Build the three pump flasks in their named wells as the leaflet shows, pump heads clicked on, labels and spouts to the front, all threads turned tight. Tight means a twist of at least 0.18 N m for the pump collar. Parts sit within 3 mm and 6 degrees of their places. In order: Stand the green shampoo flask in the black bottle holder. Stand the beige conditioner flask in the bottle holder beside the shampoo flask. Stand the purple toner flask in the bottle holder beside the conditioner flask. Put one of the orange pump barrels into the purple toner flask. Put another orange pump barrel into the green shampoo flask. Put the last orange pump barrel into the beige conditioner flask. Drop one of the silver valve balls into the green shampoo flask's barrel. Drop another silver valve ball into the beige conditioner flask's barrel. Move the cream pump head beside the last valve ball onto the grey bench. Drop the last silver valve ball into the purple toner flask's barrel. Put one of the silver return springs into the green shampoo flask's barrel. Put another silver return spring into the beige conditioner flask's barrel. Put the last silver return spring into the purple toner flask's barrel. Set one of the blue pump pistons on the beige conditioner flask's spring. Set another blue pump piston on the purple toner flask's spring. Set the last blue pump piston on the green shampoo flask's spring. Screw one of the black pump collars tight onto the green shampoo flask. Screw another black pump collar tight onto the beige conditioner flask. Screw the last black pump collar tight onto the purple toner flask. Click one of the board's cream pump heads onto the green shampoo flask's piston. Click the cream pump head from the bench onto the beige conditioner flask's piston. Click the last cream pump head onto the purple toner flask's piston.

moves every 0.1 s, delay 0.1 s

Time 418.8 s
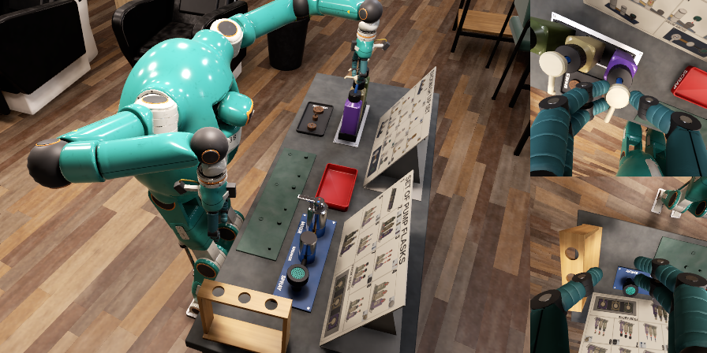C543 R477692416500600500503500600036t500473645i512526647m488526647e403641410 L583699591500600504502504400020t500520645i512482646m488482646e533657643

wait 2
L500502500
L500504500
L500505500
L500505500
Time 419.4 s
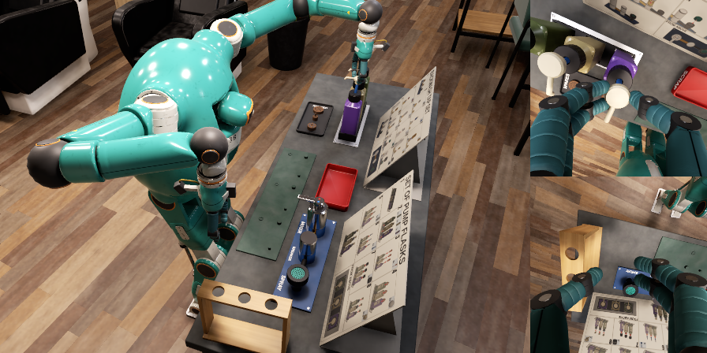C543 R477692416500600500503500600036t500473645i512526647m488526647e403641410 L583700591500600504502504400020t500520645i512482646m488482646e533658643

L500504500
L499505500
L499507500
L500507501
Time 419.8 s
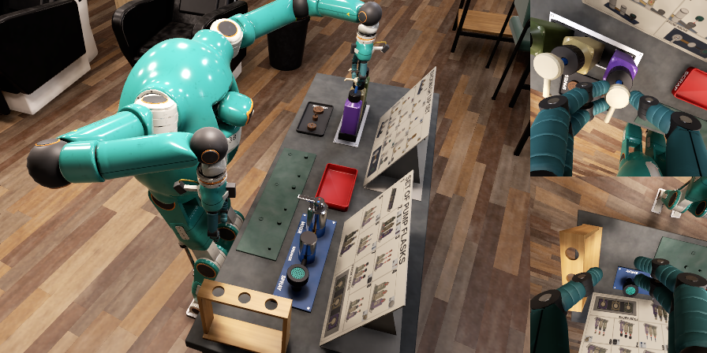C543 R477692416500600500503500600036t500473645i512526647m488526647e403641410 L583701591500600503502503400020t500520645i512482646m488482646e533658643

L500507501
L500509500
L500510500
L500511501
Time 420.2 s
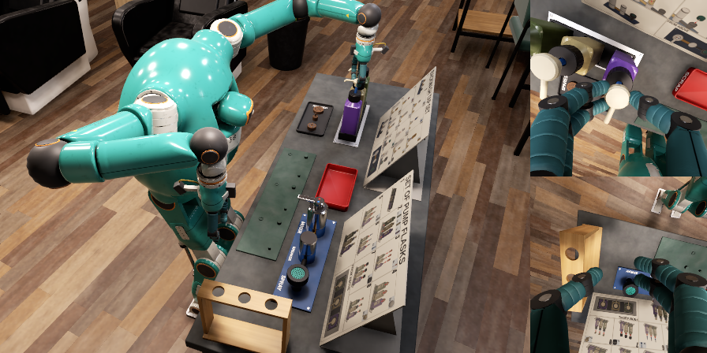C543 R477692416500600500503500600036t500473645i512526647m488526647e403641410 L583703591501600503502503400020t500519644i512482646m488482646e533658643

L499510501501499501500
L499506501501499500500
L499504500
L499502500
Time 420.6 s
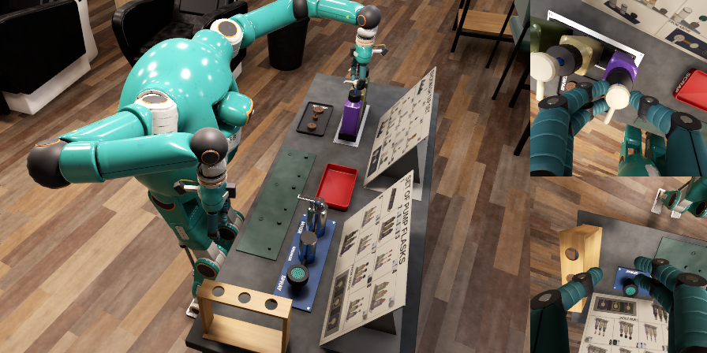C543 R477692416500600500503500600036t500473645i512526647m488526647e403641410 L583704591501600504503504400020t500520644i512482646m488482646e533659643

L499500500
L500499501
L500499501500500499500
hold
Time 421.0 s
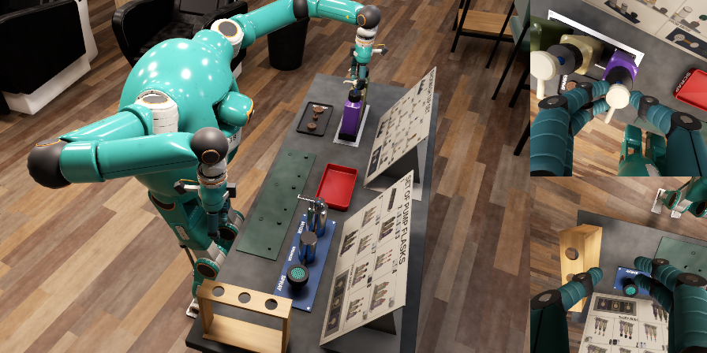C543 R477692416500600500503500600036t500473645i512526647m488526647e403641410 L583703591500600504503504400020t500520645i512482646m488482646e533659643

hold
hold
Lt500488496i500510497m500508498
Lt500496499i500503499m500503499
Lt500501500i500499500m500499500
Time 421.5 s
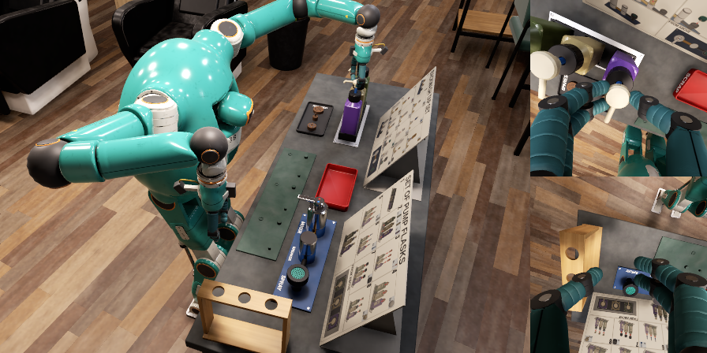C543 R477692416500600500503500600036t500473645i512526647m488526647e403641410 L583703591501600504503504400021t500520645i512482646m488482646e533658644

Lt500502500i500498500m500498500
Lt500503500i500497500m500497500
Lt500504500i500496500m500496500
Lt500506500i500493500m500493500
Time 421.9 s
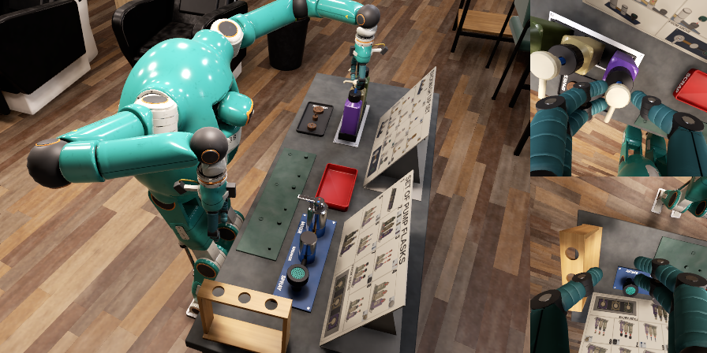C543 R477692416500600500503500600036t500473645i512526647m488526647e403641410 L583703591501600504503504400028t500524645i512478646m488478646e533658643

Lt500504500
hold
Lt500501500
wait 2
L500489500
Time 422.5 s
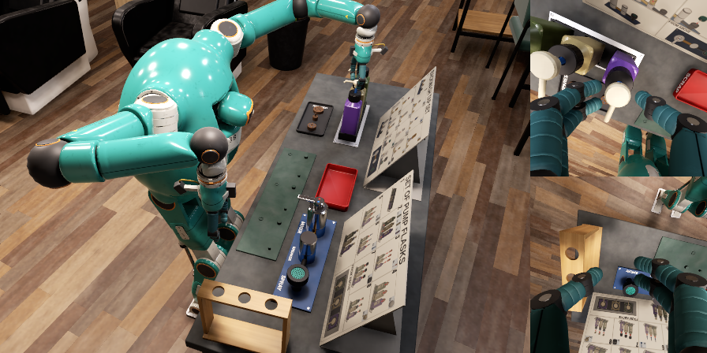C543 R477692416500600500503500600036t500473645i512526647m488526647e403641410 L583703591501600504503504400038t500528645i512473647m488473646e533658643

L499477500
L496469503
L493467507e494481503
L486472514e487478510
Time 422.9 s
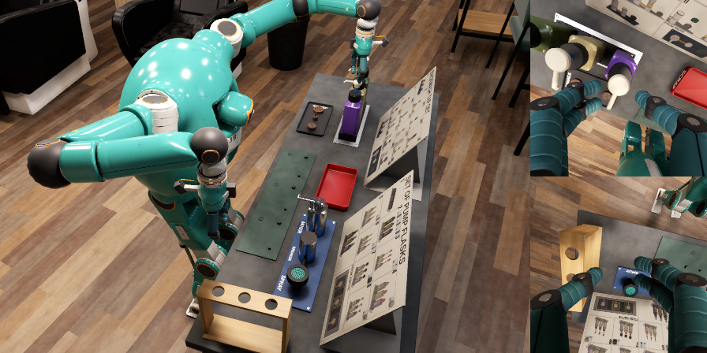C543 R477692416500600500503500600036t500473645i512526647m488526647e403641410 L582694592501600504503504400038t500528645i512473647m488473646e533655643

L479480520e480484518
L471489527e472489526
L466495532e464489530
L464499533e460489529
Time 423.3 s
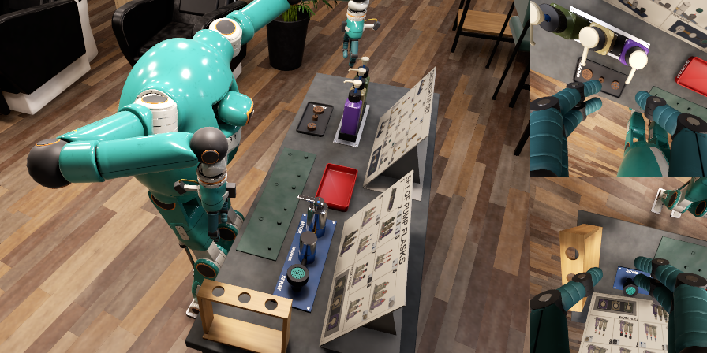C543 R477692416500600500503500600036t500473645i512526647m488526647e403641410 L573685600502600504503504400038t500528645i512473647m488473646e523648651

L467497531e458487525
L474499524e466489517
L482498516
L491500508
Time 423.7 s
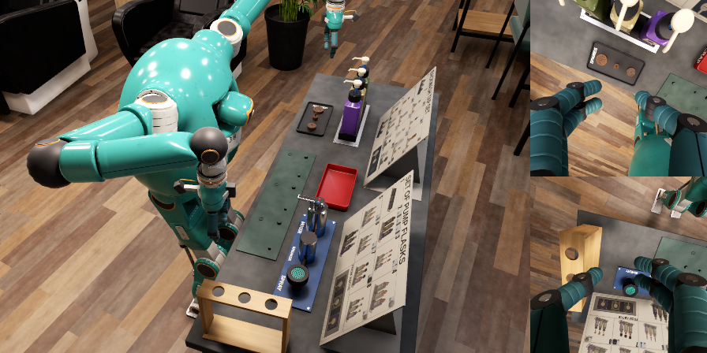C543 R477692416500600500503500600036t500473645i512526647m488526647e403641410 L558684613502600504503504400038t500528645i512473647m488473646e506642662

hold
hold
hold
L500500500
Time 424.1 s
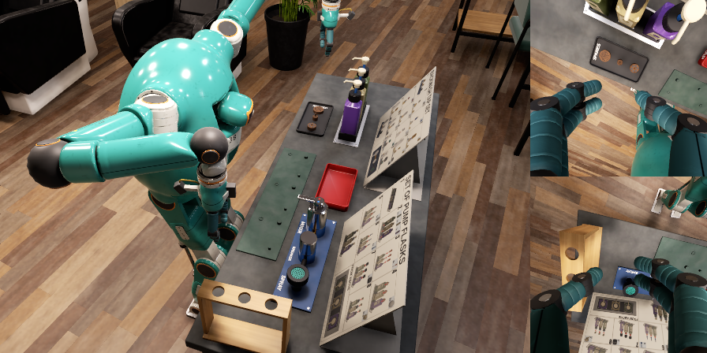C543 R477692416500600500503500600036t500473645i512526647m488526647e403641410 L556684615501600504503504400038t500528645i512473647m488473646e502641663

hold
hold
hold
hold
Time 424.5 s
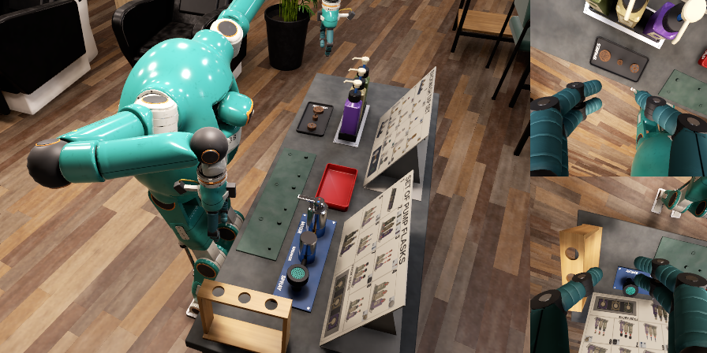C543 R477692416500600500503500600036t500473645i512526647m488526647e403641410 L556684615501600504503504400038t500528645i512473647m488473646e502641663

hold
hold
hold
hold
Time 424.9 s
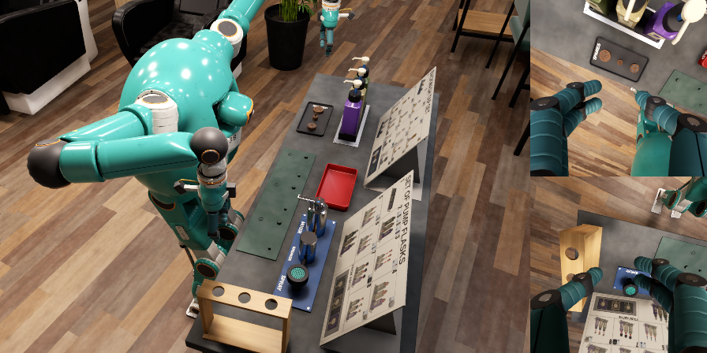C543 R477692416500600500503500600036t500473645i512526647m488526647e403641410 L556684615501600504503504400038t500528645i512473647m488473646e502641663

done
